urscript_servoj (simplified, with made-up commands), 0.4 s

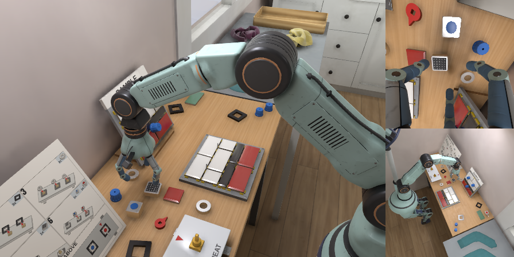R joints -1 35 76 0 59 17, 567 10 73, -1 0 -100, 96 -28 -1, 79, tips 0 -53 147, 39 22 147, -39 22 147. Torso joints 172. Base. Camera 174 550 732, 31 -73 -61, -92 -39 -1
servoj([-0.0175, 0.6046, 1.3246, -0.0021, 1.0339, 0.3007])
rq_move(113)
set_thumb([0.000, -0.053, 0.147])
set_index([0.039, 0.022, 0.147])
set_middle([-0.039, 0.022, 0.147])
set_torso([0.172])
set_base([0.000, 0.000, 0.0000])

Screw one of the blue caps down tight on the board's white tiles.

servoj([-0.0950, 0.7667, 1.0119, -0.0104, 1.1758, -0.1555])
rq_move(139)
set_thumb([0.000, -0.044, 0.147])
set_index([0.029, 0.017, 0.146])
set_middle([-0.030, 0.017, 0.146])
set_base([0.000, 0.000, 0.0001])
